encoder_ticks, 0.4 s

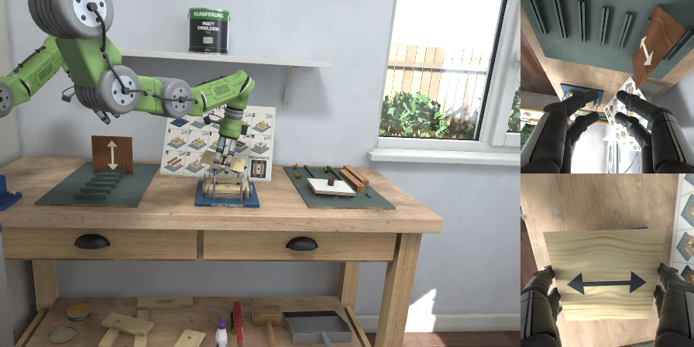R joints 16 26 43 32 57 -130 17, 612 -302 995, 0 18 -98, 96 28 5, 126, tips 18 -77 144, 18 76 145, -18 76 145, -18 -78 145. L joints 2 -11 74 59 79 -129 -90, 559 85 1111, 26 -52 -81, 84 53 -7, 24, tips 19 20 146, 18 -20 147, -18 -20 146, -18 20 147. Torso joints 811. Base. Camera -593 -786 1323, 92 27 -27, 30 -95 6
2226,2341,2542,2413,2699,567,2240,126,18,-77,144,18,76,145,-18,76,145,-18,-78,145,2076,1918,2889,2723,2949,580,1028,24,19,20,146,18,-20,147,-18,-20,146,-18,20,147,811,0,0,2048

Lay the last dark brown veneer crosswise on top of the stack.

2188,2336,2434,2487,2507,694,2101,122,18,-69,147,18,61,150,-18,63,150,-18,-61,150,2175,2069,2750,2626,2959,559,804,25,19,21,147,18,-20,147,-18,-20,146,-18,20,147,811,0,0,2048
